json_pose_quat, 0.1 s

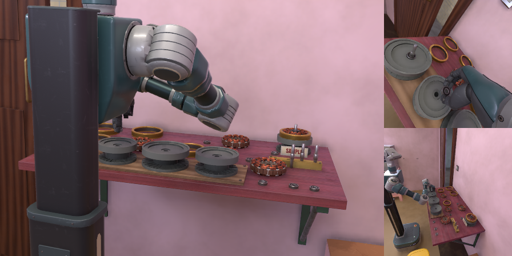R 473 149 126, 0 0 -100, 89 46 0, 22, tips 15 28 125, 23 64 125, 6 66 125, -10 43 56, -22 42 51. Base. Camera -814 -447 478, 94 24 -24, 26 -96 4
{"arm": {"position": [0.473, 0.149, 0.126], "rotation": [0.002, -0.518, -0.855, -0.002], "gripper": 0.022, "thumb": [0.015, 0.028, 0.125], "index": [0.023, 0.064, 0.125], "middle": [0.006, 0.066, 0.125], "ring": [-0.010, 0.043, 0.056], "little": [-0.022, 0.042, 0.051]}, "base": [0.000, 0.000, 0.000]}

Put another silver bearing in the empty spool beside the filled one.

{"arm": {"position": [0.472, 0.150, 0.110], "gripper": 0.008, "thumb": [0.016, 0.041, 0.121], "index": [0.023, 0.059, 0.123], "middle": [0.006, 0.059, 0.123], "ring": [-0.011, 0.043, 0.055], "little": [-0.021, 0.042, 0.051]}}
